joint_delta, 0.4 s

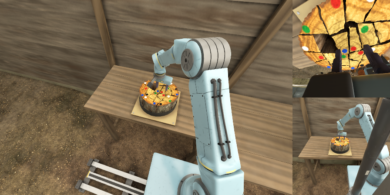R joints -26 42 5 89 -20 57 27, 555 281 161, 0 0 -100, -15 -99 0, 51. Torso joints 532. Base. Camera 12 205 733, 59 17 -79, 27 -96 0

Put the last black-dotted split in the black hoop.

R559424446629568433600511 B500500500
